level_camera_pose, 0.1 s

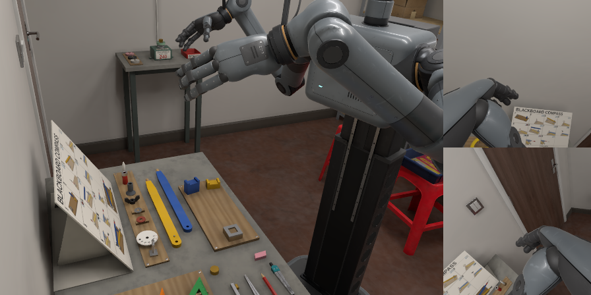R -81 340 1348, -36 54 -77, -79 26 55, 96, tips 17 -13 122, 29 106 124, 6 106 125, -18 107 121. L -5 233 690, -42 64 65, 83 -2 55, 96, tips 17 13 122, 29 -106 124, 6 -107 125, -18 -107 121. Camera 791, 3 49 87, 100 -6 0
R480585587464554423421526555096t500500500i500500500m500500500r500500500 L499558422458564565583498555096t500500500i500500500m500500500r500500500

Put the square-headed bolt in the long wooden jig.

R480585587464554423421526555084m500453484r503461495
